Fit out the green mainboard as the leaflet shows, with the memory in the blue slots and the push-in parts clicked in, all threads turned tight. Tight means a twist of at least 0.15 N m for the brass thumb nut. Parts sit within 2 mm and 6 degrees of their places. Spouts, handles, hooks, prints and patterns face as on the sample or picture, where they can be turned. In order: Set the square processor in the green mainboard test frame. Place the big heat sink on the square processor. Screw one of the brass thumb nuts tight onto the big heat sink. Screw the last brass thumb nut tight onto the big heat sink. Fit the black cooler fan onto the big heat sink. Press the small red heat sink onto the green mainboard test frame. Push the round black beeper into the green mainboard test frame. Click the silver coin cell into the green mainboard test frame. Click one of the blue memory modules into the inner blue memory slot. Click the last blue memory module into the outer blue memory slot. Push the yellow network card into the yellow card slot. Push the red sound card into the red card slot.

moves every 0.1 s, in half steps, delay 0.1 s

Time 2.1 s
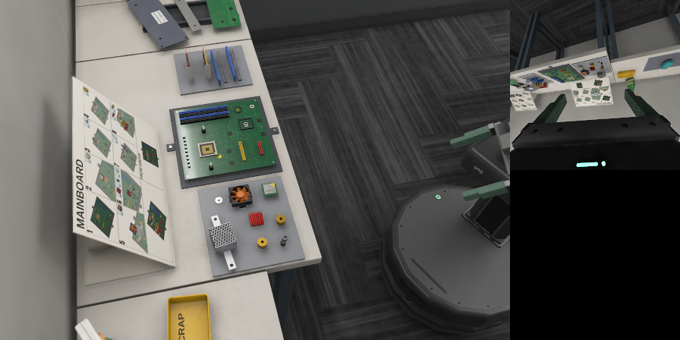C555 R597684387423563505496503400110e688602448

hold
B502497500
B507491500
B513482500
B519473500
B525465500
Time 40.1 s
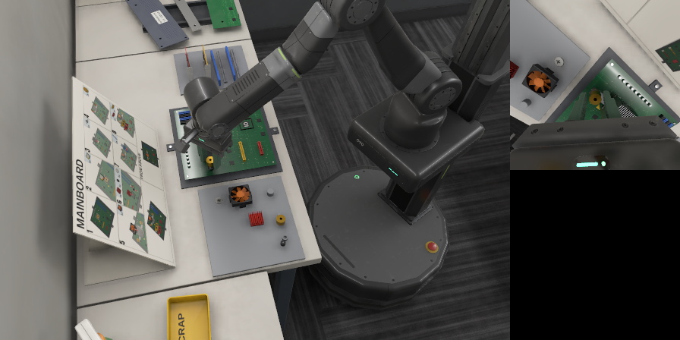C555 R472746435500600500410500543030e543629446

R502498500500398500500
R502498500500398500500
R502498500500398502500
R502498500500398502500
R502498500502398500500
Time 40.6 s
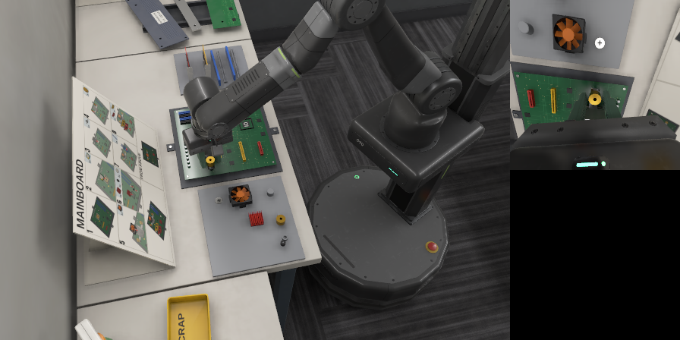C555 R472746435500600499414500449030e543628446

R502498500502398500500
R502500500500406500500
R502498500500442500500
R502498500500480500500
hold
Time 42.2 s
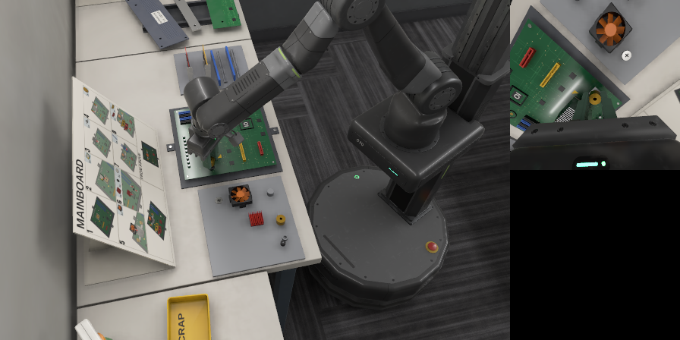C555 R472746435500600500443500418021e543629446

R502498498500602500500
R502498500500602500500
R502498500500602500500
R502498500500602500500
R502498498500602500500
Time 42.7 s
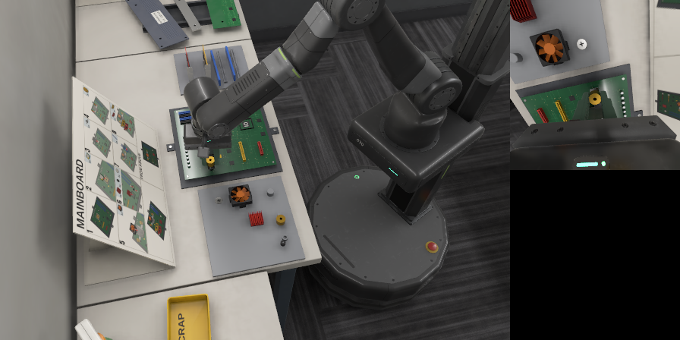C555 R472746435500600500401500512020e543629446

R502498498500602500500
R502498498498600500500
R502498500498600500500
R502498500500602500500
R502498498500602500500
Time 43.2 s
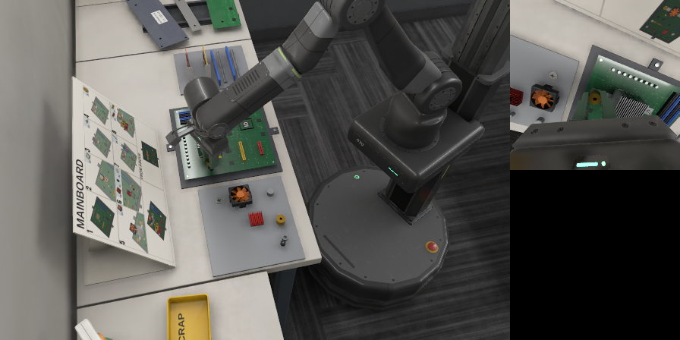C555 R472746435500600500454500589020e543629446

R502498498500602500500
R502498498500602500500
R502498500500602500500
R502498500500602500500
R502498500500602500500
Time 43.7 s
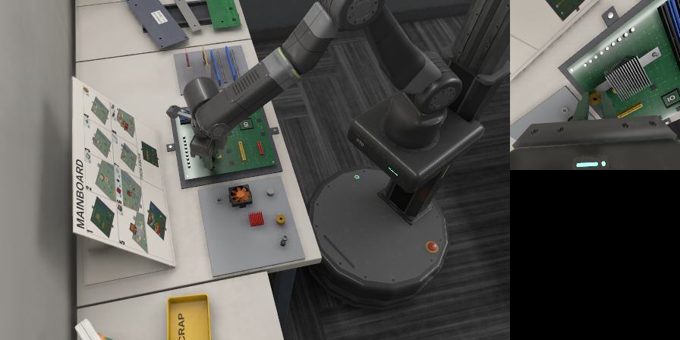C555 R472746435500600500540500592020e543629446

R502498498500602502500
R502498498500602502500
R502498498500600500500
R502498498498600500500
R502498498500602500500
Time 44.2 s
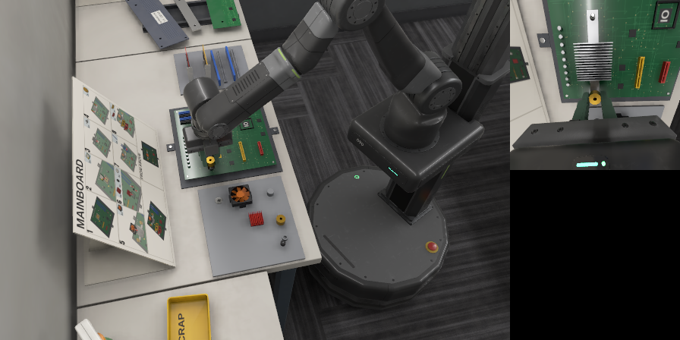C555 R472746435500600500598500518020e543629446

R502498498500602500500
R502498498500602502500
R502498500500602502500
R502498500498594500500
R502498498500558500500
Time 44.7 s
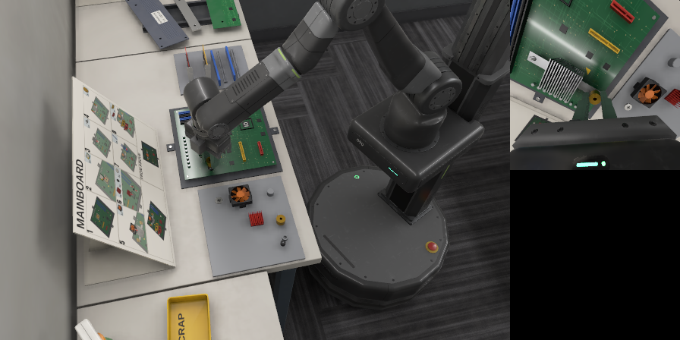C555 R472746435500600500571500429020e543629446

R502498498500520502500
hold
hold
R502498498500500500510
hold
hold
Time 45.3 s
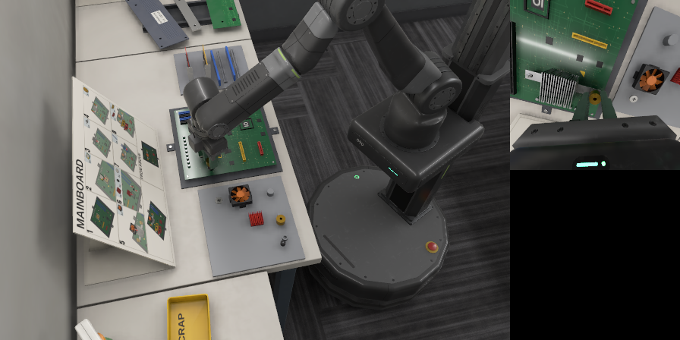C555 R472746435500600500557500418020e543629446

hold
hold
hold
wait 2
R502498502500492500500
R502500502500456500500
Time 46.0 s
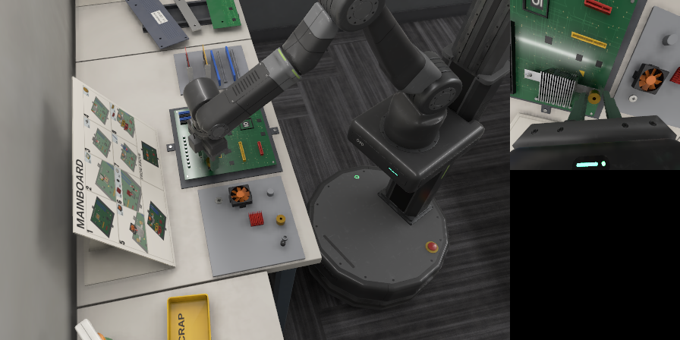C555 R472746435500600500559500419030e543629446

R502500500500418502500
R504498500500402500500
R504496500500398500500
R502498500500398500500
R502500500500398500500
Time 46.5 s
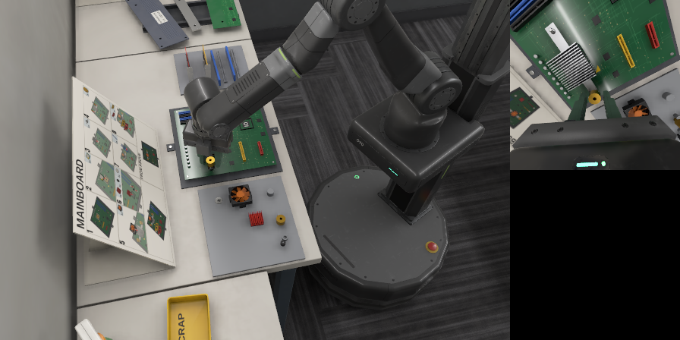C555 R472746435500600500599500486030e543629446

R502500500500398500500
R502498500500398500500
R502498500500398500500
R502498500500398500500
R502498500500398500500
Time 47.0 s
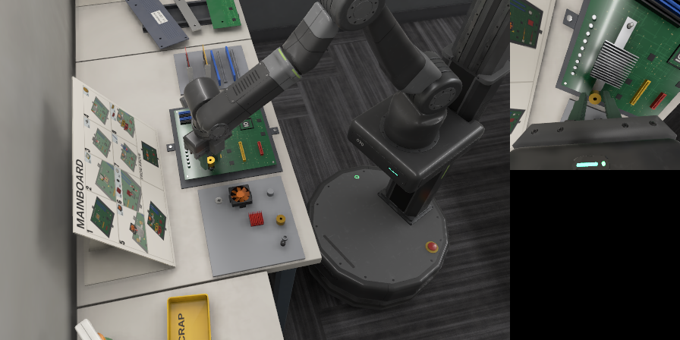C555 R472746435500600500559500581030e543629446

R502498500500398500500
R502498500500398500500
R502498500500398500500
R502498500500398500500
R502498500500398500500
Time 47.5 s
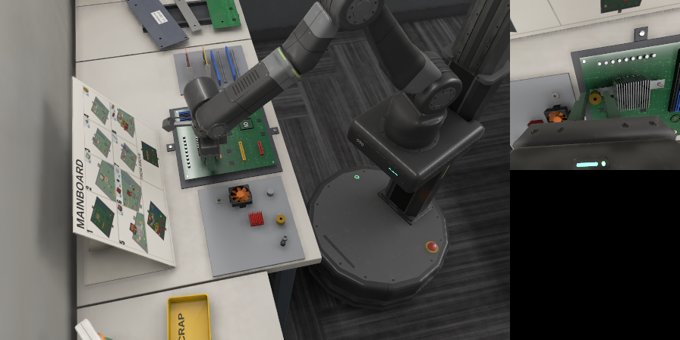C555 R472746435500600500465500594030e543629446

R502498500500398502500
R502500500500398502500
R504498500500398500500
R502498498500400500500
R502498500500400500500
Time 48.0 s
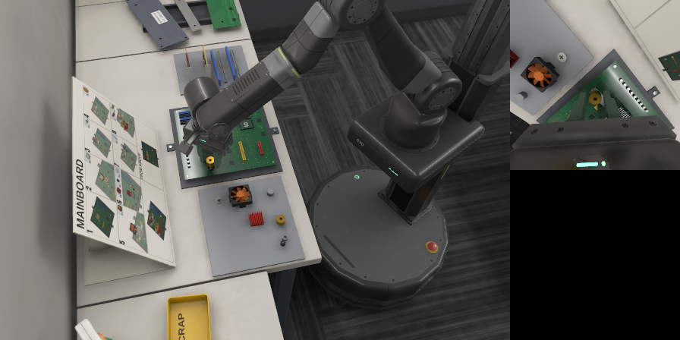C555 R472746435500600499406500533030e543629446

R502498500502398500500
R502498500500398502500
R502498500500398502500
R502498500500398500500
R502500498500398500500
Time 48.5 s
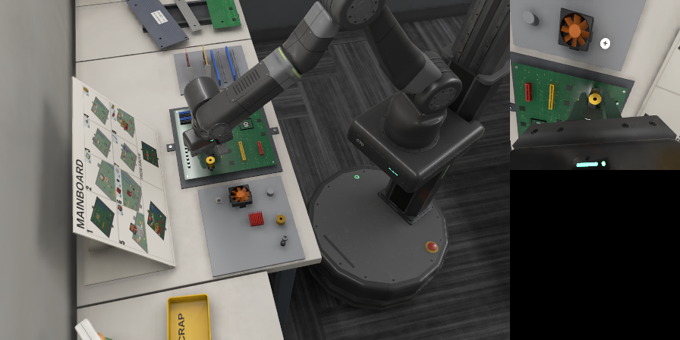C555 R472746435500600500420500440030e543628446

R502500500500398500500
R502498500500406500500
R502498500500442502500
R502498500500480502500
hold
